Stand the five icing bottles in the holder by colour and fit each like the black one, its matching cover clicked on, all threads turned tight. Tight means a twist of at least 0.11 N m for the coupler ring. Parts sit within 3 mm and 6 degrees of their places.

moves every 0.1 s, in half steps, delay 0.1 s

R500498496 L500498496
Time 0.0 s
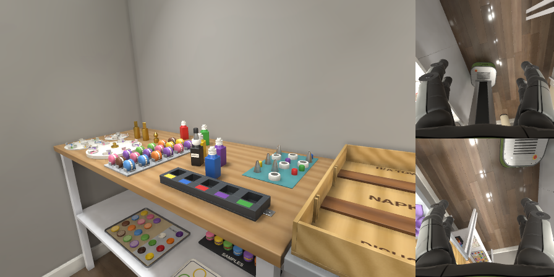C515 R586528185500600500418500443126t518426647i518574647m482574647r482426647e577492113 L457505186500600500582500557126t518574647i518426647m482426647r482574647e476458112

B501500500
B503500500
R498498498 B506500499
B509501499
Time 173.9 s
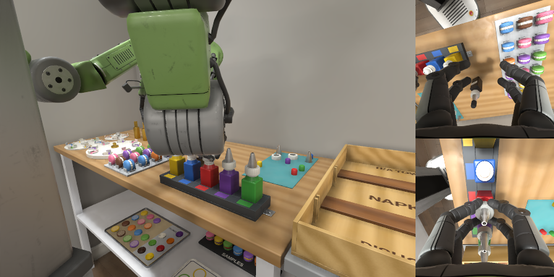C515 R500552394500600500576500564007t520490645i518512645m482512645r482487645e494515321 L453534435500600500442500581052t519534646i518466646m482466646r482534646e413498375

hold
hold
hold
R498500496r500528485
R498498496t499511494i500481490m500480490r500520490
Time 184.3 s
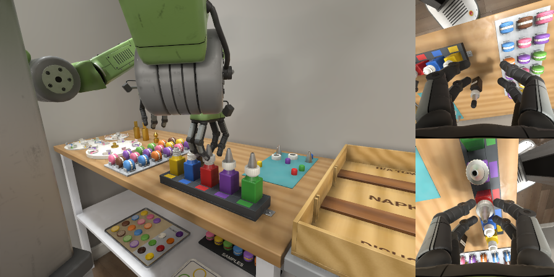C515 R500550394500600500441499419030t518477647i518523647m482523647r482478647e494500318 L453534435499600500442500581052t519534646i518466646m482466646r482534646e413498375

R499500498500378500500e501504502
R499498498500380500500e500500500
R498500496500380500500e499500498
R499498498502380499500e499500498
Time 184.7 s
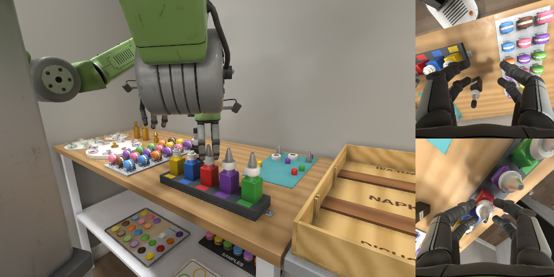C515 R500550394500600499523499403030t518477647i518523647m482523647r482478647e494500319 L453534435499600500442500581052t519534646i518466646m482466646r482534646e413498375

R499500498502378499500e499500498
R499500498500378500500e499502498
R499502498500378500500e500502500
R499504498500378500500
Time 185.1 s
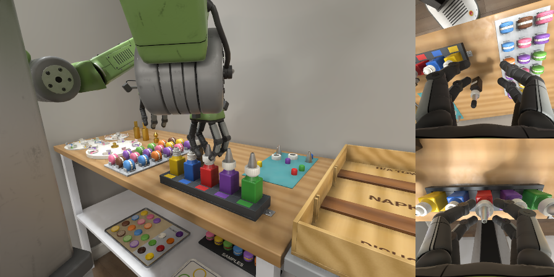C515 R500550394500600499589499454030t518477647i518523647m482523647r482478647e494500318 L453534435499600500442500581052t519534646i518466646m482466646r482534646e413498375

R499506498502378499500e500498496
R498508496500386500500
R499506498500426500500
R499502498
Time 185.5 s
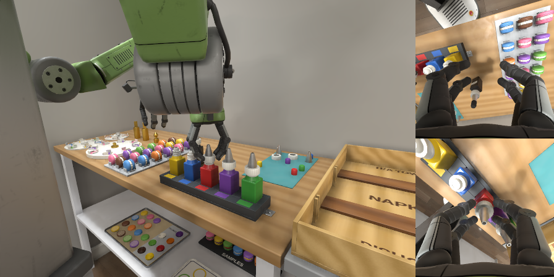C515 R500552394501600500594499533030t518477647i518523647m482523647r482478647e494499318 L453534435499600500442500581052t519534646i518466646m482466646r482534646e413498375

hold
hold
R499500498t500505500i500495500m500494500r500505500
R499502498500502500500
R499500498500508500500t500505500i500494500m500494500r500505500
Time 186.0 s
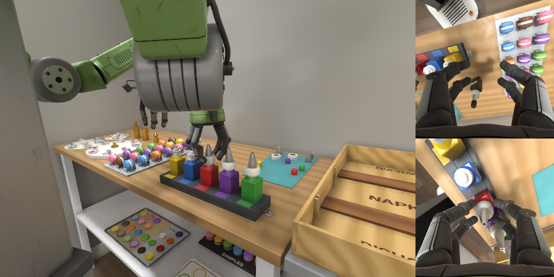C515 R500552394500600500592500538025t518479647i518521647m482520647r482480647e494499318 L453534435499600500442500581052t519534646i518466646m482466646r482534646e413498375

R499500498500516500500t500505500i500494500m500494500r500505500
R499500498502532499500t501500500i500495500m500494500r500505500
R499500498503552501500t500499500i500499500m500497500r500505500
R499500498501580502500t500509497i500488496m500488495r500511496
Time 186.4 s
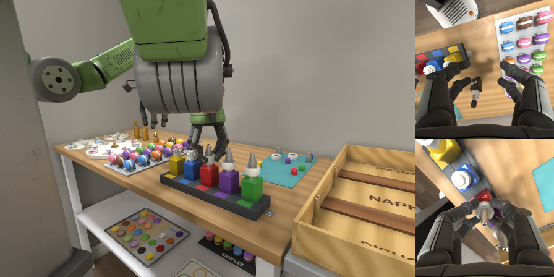C515 R500552394501600500598499522018t519482647i518516647m482515648r482484647e494501317 L453534435499600500442500581052t519534646i518466646m482466646r482534646e413498375

R499500498500602500500t500516493i500479490m500479489r500520490
R499500498500614500500t500519492i500475488m500476487r500523488
R499498498500616500500t500518492i500473486m500475487r500525487
R499498498500616500500t499519491i500470484m500474486r500527486
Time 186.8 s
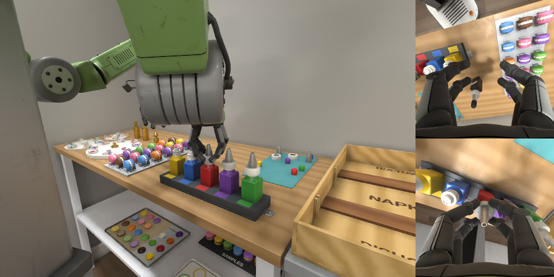C515 R500552394500600500588500452012t519486646i518514646m482511645r482487645e494505318 L453534435499600500442500581052t519534646i518466646m482466646r482534646e413498375

R497498499500616500500t499520490i500469483m500474485r500528485
R499498498500618500500
R499498498500618500500
R499500498500616500500
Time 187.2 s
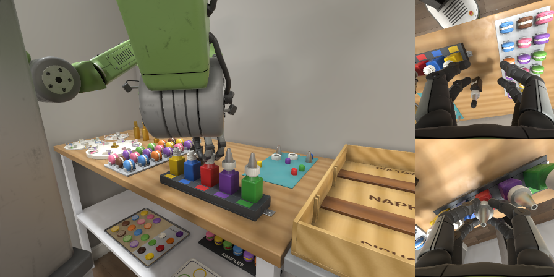C515 R500552394500600500523500403012t520486646i518514646m482510645r482488645e494509319 L453534435500600500442500581052t519534646i518466646m482466646r482534646e413498375

R499500498500616500500
R499498498500618500500
R499498498500618500500e500504504
R499498498500616500500
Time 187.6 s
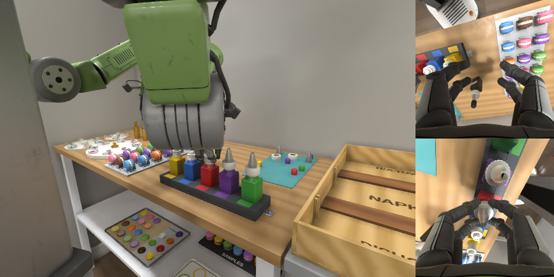C515 R500552394500600500444500417012t520486646i518514646m482510645r482488645e494512320 L453534435499600500442500581052t519534646i518466646m482466646r482534646e413498375

R499500498500618500500e501498502
R499500498500618500500e500498500
R499500498500616500500e500496500
R499498498500616500500t498520490i501470483m501475486r501527485e500502500
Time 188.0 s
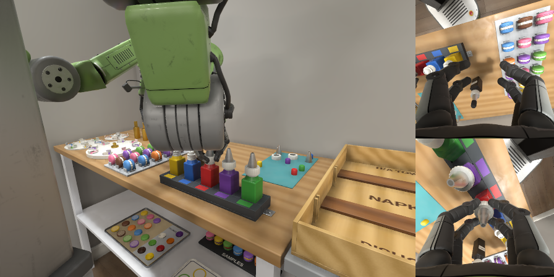C515 R500553394500600500401500486011t520486646i518514646m482510645r482488645e494512320 L453534435499600500442500581052t519534646i518466646m482466646r482534646e412497375

R499498498500618500500e500502500
R499498498500618500500e500500500
R499500498501618502500e500500500
R499500498501618502500e500500500
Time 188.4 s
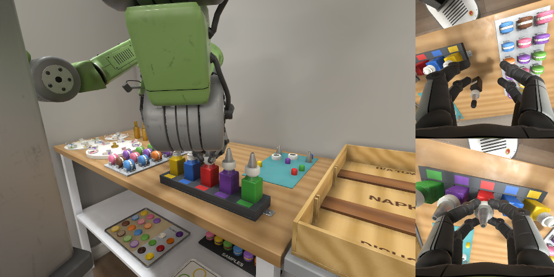C515 R500553394500600500423500564011t519486646i518514646m482510645r482488645e494512320 L453534435499600500442500581052t519534646i518466646m482466646r482534646e412498375

R499498498500618500500e500500500
R499498498500616500500
R499498498500616500500e500504500
R499500498500618500500i501470483m501475487r501527485e500500500
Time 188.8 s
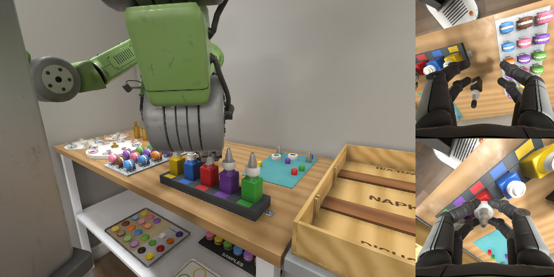C515 R500553394500600500495500600011t519486646i518514646m482510645r482488645e494513321 L453534435499600500442500581052t519534646i518466646m482466646r482534646e412497375

R499498498500618500500
R499498498500618500500
R499498498500610500500i501470483m501476487r501527486
R499500498500572500500i501470483m501476487r501527486
